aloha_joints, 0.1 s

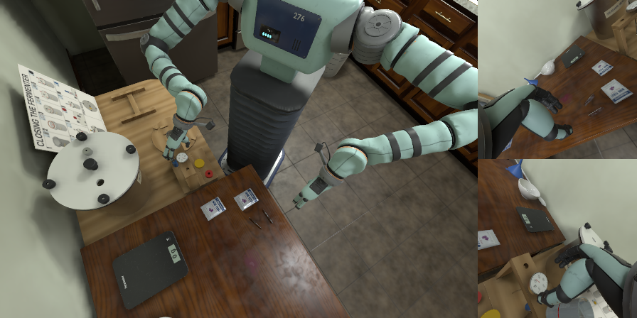R joints 43 39 -54 110 55 -107 109, 470 -141 191, 0 -1 -100, 98 -19 0, 58, tips 12 4 105, 18 75 105, 4 74 105. L joints 63 86 -89 125 49 -44 79, 411 289 223, 0 0 -100, -97 26 0, 32, tips 13 -17 104, 17 -61 105, 3 -62 105. Torso joints 356. Base. Camera 696 170 868, -41 -16 -90, -50 87 7
[1.102, 1.509, -1.549, 2.188, 0.848, -0.771, 1.375, 0.40, 0.013, -0.017, 0.104, 0.017, -0.061, 0.105, 0.003, -0.062, 0.105, 0.743, 0.689, -0.937, 1.914, 0.952, -1.868, 1.911, 0.73, 0.012, 0.004, 0.105, 0.018, 0.075, 0.105, 0.004, 0.074, 0.105, 0.356, 0.000, 0.000, 0.000]

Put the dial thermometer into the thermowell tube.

[1.102, 1.509, -1.549, 2.188, 0.848, -0.771, 1.375, 0.41, 0.013, -0.016, 0.104, 0.017, -0.061, 0.105, 0.003, -0.062, 0.105, 0.738, 0.687, -0.941, 1.907, 0.940, -1.857, 1.907, 0.73, 0.012, 0.004, 0.105, 0.018, 0.075, 0.105, 0.004, 0.074, 0.105, 0.356, 0.000, 0.000, -0.001]
